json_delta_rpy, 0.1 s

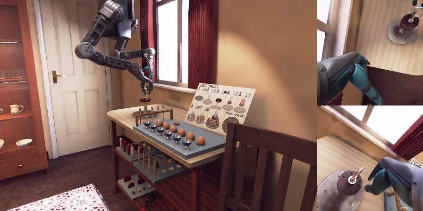R 233 -104 186, 0 0 -100, 86 51 0, 7, tips 15 31 124, 15 63 126, 6 44 74, -10 40 66. L 143 242 284, -70 11 -71, -71 5 70, 96, tips 15 12 123, 21 -106 124, 4 -106 125, -13 -107 122. Base. Camera 530 -1706 436, -13 97 -21, 99 13 -1

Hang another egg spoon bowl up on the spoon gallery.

{"right": {"position": {"x": 8.5, "y": -10.6, "z": 4.4}, "rotation": {"roll": 0.0, "pitch": 0.2, "yaw": 0.4}}}
